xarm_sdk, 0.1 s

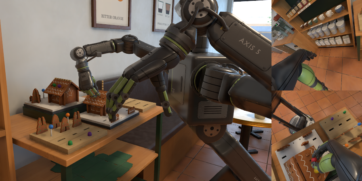R 419 -349 946, -40 -51 -76, 2 83 -56, 10, tips 15 32 125, 24 56 126, 6 57 126, -10 41 59, -21 40 53. L 306 400 1085, 0 0 -100, -100 0 0, 96, tips 15 12 123, 21 -106 124, 4 -106 125, -13 -107 122, -28 -104 102. Base. Camera 382 860 1236, -14 -97 -22, -99 13 2
right.set_servo_cartesian([418.8, -348.6, 945.9, -143.5, -18.7, 165.1])
right.set_gripper_position(87)
right.move_thumb(15.1, 31.9, 125.3)
right.move_index(24.4, 56.1, 125.8)
right.move_middle(6.3, 57.3, 125.5)
right.move_ring(-10.0, 41.4, 59.1)
right.move_little(-21.4, 40.3, 53.2)
left.set_servo_cartesian([306.0, 399.6, 1084.8, 179.9, 0.0, -90.0])
left.set_gripper_position(850)
left.move_thumb(15.1, 12.0, 123.1)
left.move_index(21.1, -105.7, 124.2)
left.move_middle(4.0, -106.2, 125.3)
left.move_ring(-12.5, -106.9, 121.5)
left.move_little(-28.1, -104.4, 102.2)
base.move(0.0, 0.0, 0.0)

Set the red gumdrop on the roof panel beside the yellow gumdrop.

right.set_servo_cartesian([416.3, -348.5, 943.1, -143.2, -18.6, 165.3])
right.set_gripper_position(0)
right.move_thumb(16.4, 39.8, 123.5)
right.move_index(23.3, 50.8, 124.3)
right.move_middle(6.2, 54.4, 124.3)
right.move_ring(-10.1, 41.6, 59.1)
right.move_little(-20.8, 40.3, 53.5)
left.set_servo_cartesian([306.0, 399.7, 1084.7, 179.9, 0.0, -90.0])
base.move(0.2, -0.1, 0.0)
